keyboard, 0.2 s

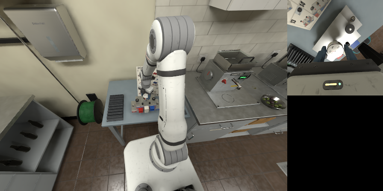R 17 616 500, 1 100 -1, 80 -1 -60, 56. Base. Camera 1620, 0 77 64, 100 0 0

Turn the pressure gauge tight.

> d1 q25
